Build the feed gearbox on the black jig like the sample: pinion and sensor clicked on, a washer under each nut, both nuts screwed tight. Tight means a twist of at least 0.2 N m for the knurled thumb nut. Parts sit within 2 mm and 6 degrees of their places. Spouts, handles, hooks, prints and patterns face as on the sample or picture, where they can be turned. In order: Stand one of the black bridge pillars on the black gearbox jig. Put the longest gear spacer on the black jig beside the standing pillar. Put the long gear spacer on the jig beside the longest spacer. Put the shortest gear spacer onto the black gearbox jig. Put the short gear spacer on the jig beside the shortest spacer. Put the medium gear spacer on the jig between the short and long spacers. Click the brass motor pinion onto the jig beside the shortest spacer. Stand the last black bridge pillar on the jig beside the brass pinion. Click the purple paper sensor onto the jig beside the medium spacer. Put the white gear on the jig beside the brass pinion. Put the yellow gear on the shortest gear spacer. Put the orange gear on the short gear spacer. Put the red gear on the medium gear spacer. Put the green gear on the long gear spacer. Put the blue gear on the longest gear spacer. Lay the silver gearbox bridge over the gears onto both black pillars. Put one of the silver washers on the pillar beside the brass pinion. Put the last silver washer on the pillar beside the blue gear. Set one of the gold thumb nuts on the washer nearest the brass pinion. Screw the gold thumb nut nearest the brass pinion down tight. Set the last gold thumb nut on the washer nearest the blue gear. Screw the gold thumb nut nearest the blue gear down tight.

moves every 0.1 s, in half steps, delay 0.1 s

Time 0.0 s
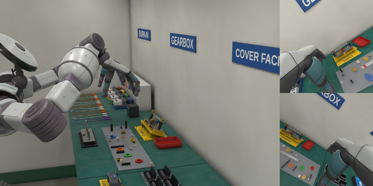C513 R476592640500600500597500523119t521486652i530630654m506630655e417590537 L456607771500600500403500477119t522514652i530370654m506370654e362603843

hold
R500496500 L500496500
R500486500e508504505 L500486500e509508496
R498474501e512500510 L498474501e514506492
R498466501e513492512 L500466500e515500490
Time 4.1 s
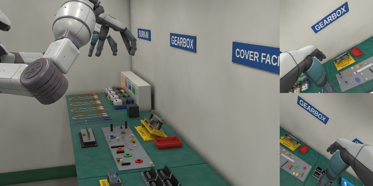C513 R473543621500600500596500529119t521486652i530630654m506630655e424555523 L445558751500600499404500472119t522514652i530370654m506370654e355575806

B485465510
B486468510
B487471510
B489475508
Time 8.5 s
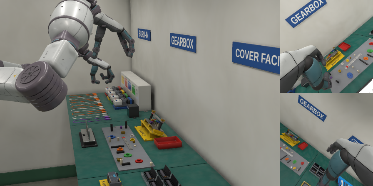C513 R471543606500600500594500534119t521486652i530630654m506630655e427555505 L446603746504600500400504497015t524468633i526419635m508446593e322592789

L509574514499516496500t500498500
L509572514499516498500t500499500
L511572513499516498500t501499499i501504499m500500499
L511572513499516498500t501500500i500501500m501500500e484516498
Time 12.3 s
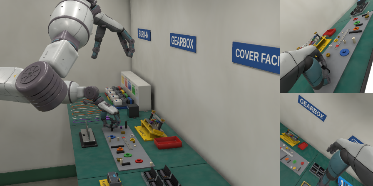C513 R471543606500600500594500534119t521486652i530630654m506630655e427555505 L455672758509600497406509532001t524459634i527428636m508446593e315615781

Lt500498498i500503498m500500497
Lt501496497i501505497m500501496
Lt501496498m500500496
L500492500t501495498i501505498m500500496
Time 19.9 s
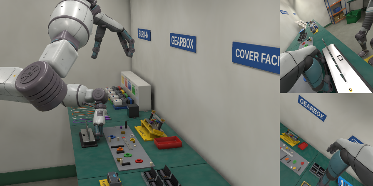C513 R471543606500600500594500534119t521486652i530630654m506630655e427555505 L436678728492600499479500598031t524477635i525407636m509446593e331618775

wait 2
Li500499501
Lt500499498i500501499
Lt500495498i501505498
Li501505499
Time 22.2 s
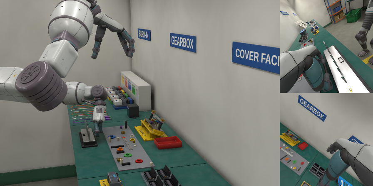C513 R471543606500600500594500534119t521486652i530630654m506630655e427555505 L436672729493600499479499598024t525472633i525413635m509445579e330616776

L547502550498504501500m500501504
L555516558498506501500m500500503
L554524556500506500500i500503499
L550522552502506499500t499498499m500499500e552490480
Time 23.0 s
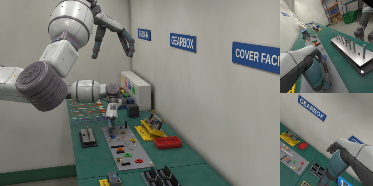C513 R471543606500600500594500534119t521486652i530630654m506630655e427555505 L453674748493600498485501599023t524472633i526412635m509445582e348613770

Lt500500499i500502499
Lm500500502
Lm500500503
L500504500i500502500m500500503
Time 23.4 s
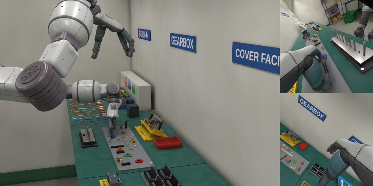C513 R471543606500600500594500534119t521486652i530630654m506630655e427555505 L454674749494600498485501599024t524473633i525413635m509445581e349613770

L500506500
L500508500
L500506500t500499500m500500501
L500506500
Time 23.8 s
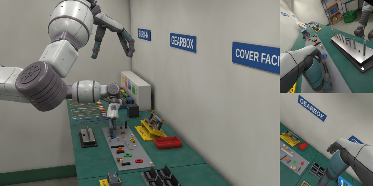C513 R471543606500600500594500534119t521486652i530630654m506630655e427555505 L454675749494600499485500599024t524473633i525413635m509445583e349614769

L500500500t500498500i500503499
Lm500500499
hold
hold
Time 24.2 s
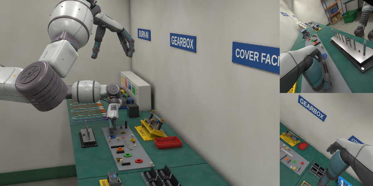C513 R471543606500600500594500534119t521486652i530630654m506630655e427555505 L454675749494600499485500599023t525472633i525413635m509445584e349614769

hold
hold
Lt500499500i500501500
Lt500500499i500501500
Lt500501500i500499500
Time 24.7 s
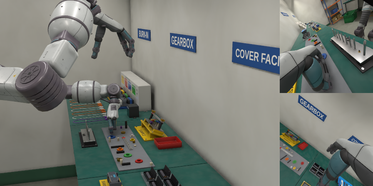C513 R471543606500600500594500534119t521486652i530630654m506630655e427555505 L454675749494600499485500599023t525472633i525412635m509445583e349614769

hold
L498500501t500502501i500499500
Lt500502500i500499500
L500500500t499505503i499495501
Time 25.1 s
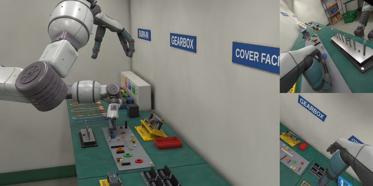C513 R471543606500600500594500534119t521486652i530630654m506630655e427555505 L454675749494600499485500599026t525474633i525411635m509445583e349614769

hold
Lt500502501m500501504
Lm500501507
Lt500499499m500500507
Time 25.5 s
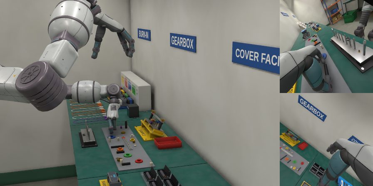C513 R471543606500600500594500534119t521486652i530630654m506630655e427555505 L454675749494600499485500599031t524478635i524406636m509446587e349614769

L500498500m500500505
L500496500
L500492500m500500502
L500486500
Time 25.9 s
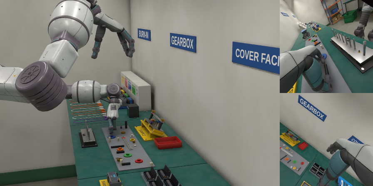C513 R471543606500600500594500534119t521486652i530630654m506630655e427555505 L454675749494600499485500599031t524477635i524406636m509446592e349614769

L500480500
L500478500501496502500
L500478500501488502500
L501478502500480500500
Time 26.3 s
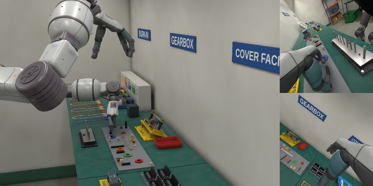C513 R471543606500600500594500534119t521486652i530630654m506630655e427555505 L454670749493600499481500598031t524477635i524406636m509446593e348612771

L499482503499470498500
L498488501500472500500
hold
hold
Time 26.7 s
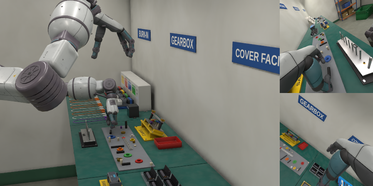C513 R471543606500600500594500534119t521486652i530630654m506630655e427555505 L454667749493600498465500594031t524477635i524406636m509446593e343612773

hold
hold
L501500502498496501500t500497499i501504499
L501500502497492503500t500493499i501507499
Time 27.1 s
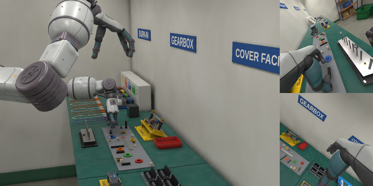C513 R471543606500600500594500534119t521486652i530630654m506630655e427555505 L454667749493600498465500594031t524477635i524406636m509446593e342613773

L501502502497484508500t500490499i501510499
L501502502495478510500t500491499i501505499
L501502504494474513500i501505500
L501502504492470514500t500501500i500505500
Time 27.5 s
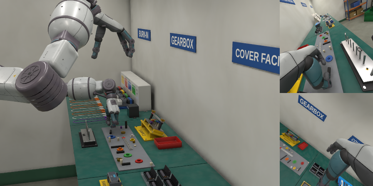C513 R471543606500600500594500534119t521486652i530630654m506630655e427555505 L454667749487599492450500587015t524466633i526416635m509446593e342613773

L501502504491466514500t500501500i500504500e488498507
L500502504491466514500t500499500i500502500
L501500504488466513500t500498500
L501502502487466511500t500499499i500503499m500500499
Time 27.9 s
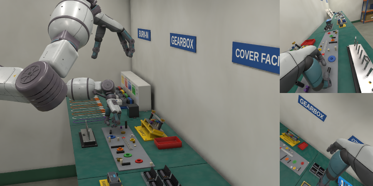C513 R471543606500600500594500534119t521486652i530630654m506630655e427555505 L454668749480596482432500574013t524466633i526420635m509446593e340613774

L500502504487466511500t500499500i500501500m500500501
L498502505487466511500m500500501
L498502505485466510500t500499500i500499500
L500502504484466508500t500499500i500499500
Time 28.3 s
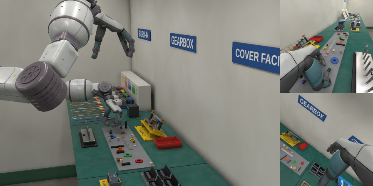C513 R471543606500600500594500534119t521486652i530630654m506630655e427555505 L454668750478592467416499554011t524465633i526421635m509446593e335615775

L500504504483466506500
L498502505485466506500
L496504506485466506500e457504512
L495502504482464505500
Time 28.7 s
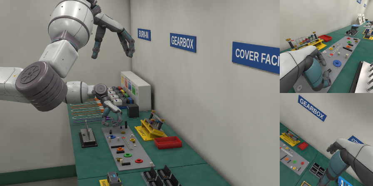C513 R471543606500600500594500534119t521486652i530630654m506630655e427555505 L454668750484586452405500531011t524464633i526420635m509446593e328617776

L495504504482464503500
L497504503484468502500
L497504503485472501500
L497502503487476501500
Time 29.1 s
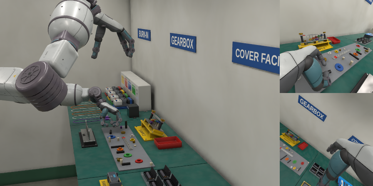C513 R471543606500600500594500534119t521486652i530630654m506630655e427555505 L453668750496579439400500506011t524464633i526420635m509446593e319618778

L496502501489482500500
L498502501493488498500
L500500500497494499500
L500500500
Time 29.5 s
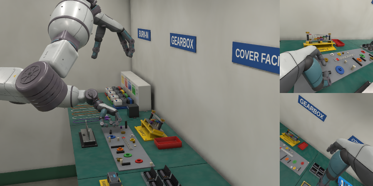C513 R471543606500600500594500534119t521486652i530630654m506630655e427555505 L453668750504575433400500494011t524464633i526420635m509446593e313620779

hold
hold
L500510500
L500520500
L499528498500498500500
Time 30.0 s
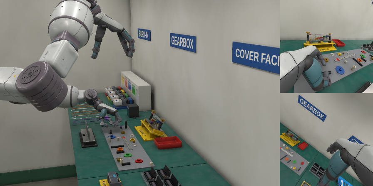C513 R471543606500600500594500534119t521486652i530630654m506630655e427555505 L453669750504575434400500494011t524464633i526420635m509446593e313620779

L500530500
L500526500e500504496
L500518500
hold
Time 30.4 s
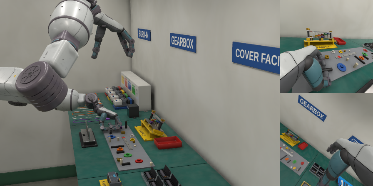C513 R471543606500600500594500534119t521486652i530630654m506630655e427555505 L453675750505575434400500493011t524464633i526420635m509446593e313622777

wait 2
L500500500
hold
L500502500
L500504500
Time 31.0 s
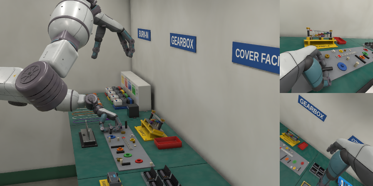C513 R471543606500600500594500534119t521486652i530630654m506630655e427555505 L453676750505575434400500493011t524464633i526420635m509446593e313622777

L500506500
hold
L502502499
hold
L500502500
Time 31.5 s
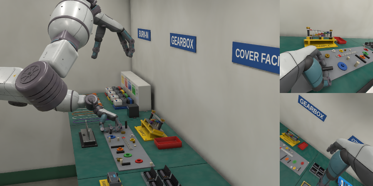C513 R471543606500600500594500534119t521486652i530630654m506630655e427555505 L453677750505575434400500493011t524464633i526420635m509446593e313623777

hold
Lt500499500i500501500
Lt500496500i501505500
hold
Li500505500
Lt499497500i500504500
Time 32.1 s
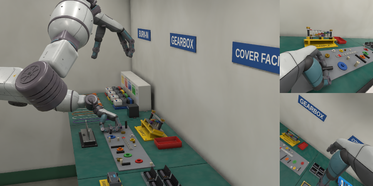C513 R471543606500600500594500534119t521486652i530630654m506630655e427555505 L453677750504575434400500493006t525461633i527424635m509446593e313623777

Li500504500
Lt499497500i500505500
Lt499496500i500505501
Lt499495500i500500501
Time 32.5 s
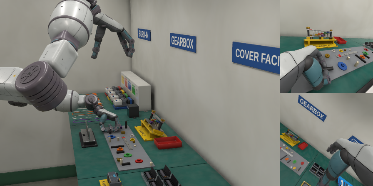C513 R471543606500600500594500534119t521486652i530630654m506630655e427555505 L453677750505575434400500493002t525460634i527429635m509446593e313623777

Lt499498499i500501499m500500499
Lt500497498i501503497m500500497
Lt500496497i501506496m500501496
Li501505497m500501496
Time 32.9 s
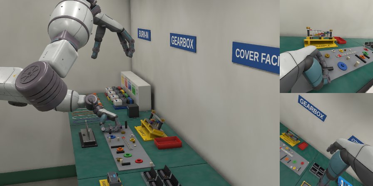C513 R471543606500600500594500534119t521486652i530630654m506630655e427555505 L453677750505575434400500493000t525458633i527430635m509446591e313623777

Lt500494498i501505498m500500496
Lt500496499i501504499m500500496
Lt500498500i500502500m500500496
Li500502499m500500496
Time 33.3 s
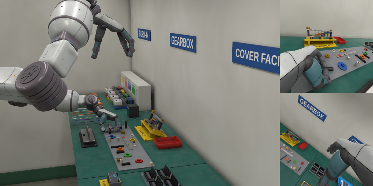C513 R471543606500600500594500534119t521486652i530630654m506630655e427555505 L453677750505575434400500493000t525458633i528430635m509446586e313623777

L500500500m500499497
L500492500t500497499i501503498
L500482500503500501500t500498499
L502478499511500500500
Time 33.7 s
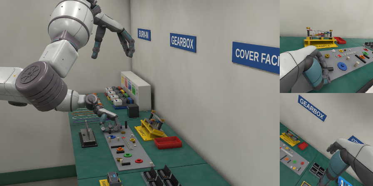C513 R471543606500600500594500534119t521486652i530630654m506630655e427555505 L453675750504575434400500493000t524458633i528430635m509445583e313622777

L503480497522500500500i500502499m500500501
L503480497529500502500
L506478498535500502500t500497499
L506480500537500501500i500503499m500500499
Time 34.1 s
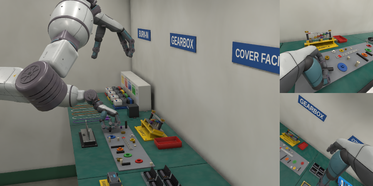C513 R471543606500600500594500534119t521486652i530630654m506630655e427555505 L454672750504585447400500493000t524458633i527430635m509445583e313617780

L509482501537502503500t501496498i501504498m500500498
L509484501537502503500m500499497
L511484500539500500500t501495498i501505497m500499497
L508486499539500500500t500496499i500504498
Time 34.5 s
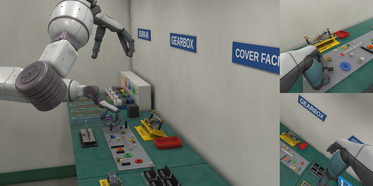C513 R471543606500600500594500534119t521486652i530630654m506630655e427555505 L455669752502596472400500494000t525458633i527430635m509445581e316611783

L508488499539502502500i501505498
L511488500537502503500t501495498m500500499
L510490498537500503500i501505497
L511490500539500502500t501494498i501506497
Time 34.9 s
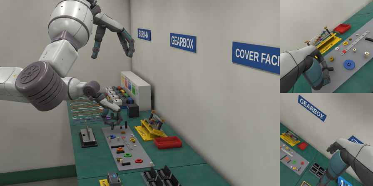C513 R471543606500600500594500534119t521486652i530630654m506630655e427555505 L457666753501600500400501495000t524458633i528431635m509444579e320610783

L508492499539502502500
L510494498537502501500e531498492
L511494500537500501500
L511494502539500502500t501495498i501505497
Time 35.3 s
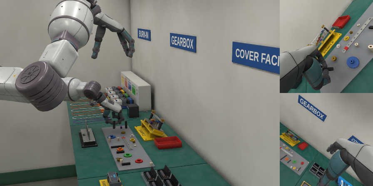C513 R471543606500600500594500534119t521486652i530630654m506630655e427555505 L459664754500596528400501496000t525458633i527431636m509444579e326610781

L511496500539502502500i501505498
L511498500539502502500i501505497
L513500501537500501500t501494498i501506497
L514502503537500501500
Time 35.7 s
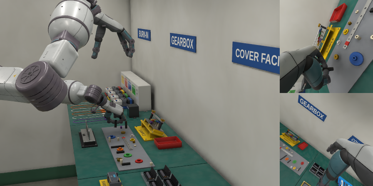C513 R471543606500600500594500534119t521486652i530630654m506630655e427555505 L462663755499584554400501497000t525458633i528431636m509444579e333611778

L512506504535502502500
L510508503530502501500
L507512502522500500500t501495498
L502518499513500499500t500497499i500504498
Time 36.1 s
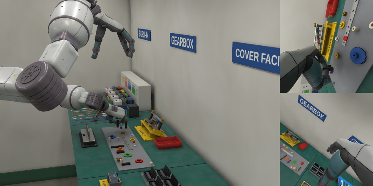C513 R471543606500600500594500534119t521486652i530630654m506630655e427555505 L464664757499570572400501498000t525458633i528431636m509444579e339614774

L500520500i500503498m500500502e505504496
L499516498m500501503
Lm500501503
Lt501497499m500500503
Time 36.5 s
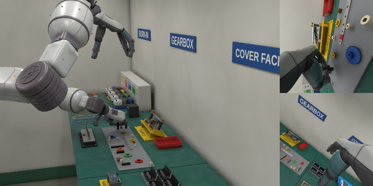C513 R471543606500600500594500534119t521486652i530630654m506630655e427555505 L465667757500567574400501499000t524458633i527430636m509445581e341615773

hold
hold
L501504502
L501510502
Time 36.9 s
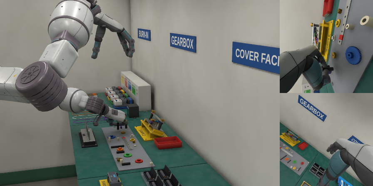C513 R471543606500600500594500534119t521486652i530630654m506630655e427555505 L465667757500567574400501499000t525458634i527430635m509445583e341615773

L500512500
L499510498
L500506500
L500506500
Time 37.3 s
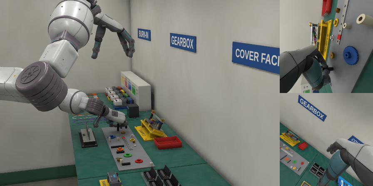C513 R471543606500600500594500534119t521486652i530630654m506630655e427555505 L465669757500567574400501499000t525458634i527430635m509445583e340616772

L500506500
L500506500
L500504500
L500500500i501504498
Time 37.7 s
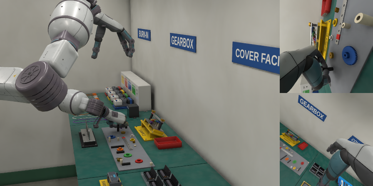C513 R471543606500600500594500534119t521486652i530630654m506630655e427555505 L465670757500567574400501499000t525458633i527430635m509445583e340616772

Lt501496499m500500499
hold
Lm500500498
hold
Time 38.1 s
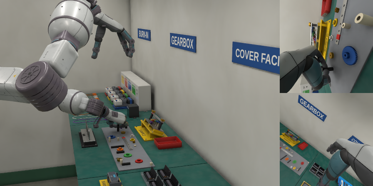C513 R471543606500600500594500534119t521486652i530630654m506630655e427555505 L465670757500567574400501499000t525458634i527430635m509445582e340616772

hold
Lt500497499
Lt500499499i500502499
Lt500501500i500499500
hold
Li500499500
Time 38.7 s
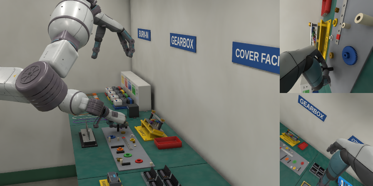C513 R471543606500600500594500534119t521486652i530630654m506630655e427555505 L465670757500567574400501499002t524459634i527430636m509445581e340616772

Lt500501500i500499500
Lt501502500i500498500
Lt500506500i499493500m500500502
Lt500508500i499490500m500501506
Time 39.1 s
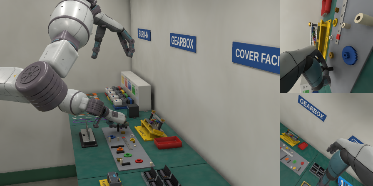C513 R471543606500600500594500534119t521486652i530630654m506630655e427555505 L465670757500567574400501499004t525460634i527428636m509445582e340616772

Lt500505500m500500507
Lt499501500m500500507
Li499499500m500500505
Lm500500504
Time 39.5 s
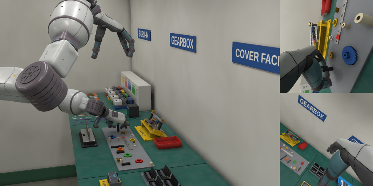C513 R471543606500600500594500534119t521486652i530630654m506630655e427555505 L465670757500567574400501499014t524466634i526418636m509445590e340616772

Lt500499500
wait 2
L498500501496500500500
L498500501491502499500
L499500503482504498500
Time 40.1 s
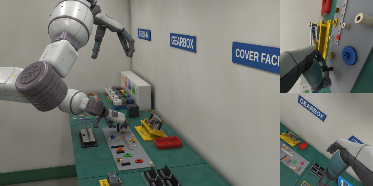C513 R471543606500600500594500534119t521486652i530630654m506630655e427555505 L465670757500568573400501499013t524465633i526418636m509445593e340616772

L500502504473506497500
L498502507469508497500
L500502506465508498500
L500502504463508497500
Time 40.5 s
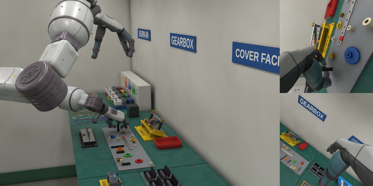C513 R471543606500600500594500534119t521486652i530630654m506630655e427555505 L465671757504579561400503502013t524465633i526418636m509445593e335615776

L500502504463510497500
L498502507463510499500e470476522
L498502507461510500500
L498502507461510500500
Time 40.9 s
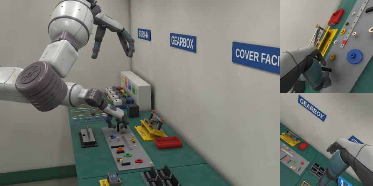C513 R471543606500600500594500534119t521486652i530630654m506630655e427555505 L465672757508592538400505508013t524465633i526418636m509445593e328611780

L500504504461510500500
L500502504466510500500
L499502503470508501500
L499502503477506500500
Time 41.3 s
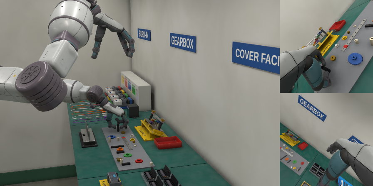C513 R471543606500600500594500534119t521486652i530630654m506630655e427555505 L464672757509599511401508513013t524465633i526418636m509445593e324607783

L499502503485504499500
hold
L501500502498500501500
hold
